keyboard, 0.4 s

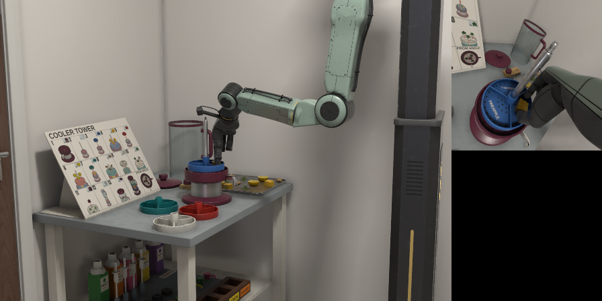R -32 405 2132, -11 99 -1, -4 0 100, 23, tips 20 26 148, 20 84 150, 8 53 86, -13 48 79. Camera 548, 0 17 98, 100 1 0

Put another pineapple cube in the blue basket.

> d21 r26 w19 q4 l2 x2 thumb 0 1 0 middle 0 0 2
